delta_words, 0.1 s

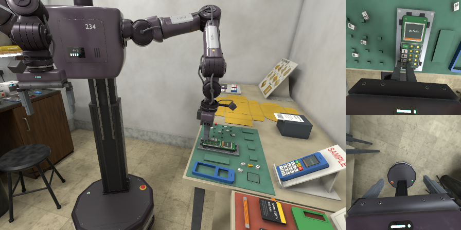R -370 218 525, 0 100 0, -99 0 -16, 110. L 149 388 676, 0 100 0, -29 0 -96, 13. Base. Camera 1276, 1 40 92, 100 -2 0

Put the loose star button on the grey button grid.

R right 0 tipaway 0 L down 1 open 15 B500500500
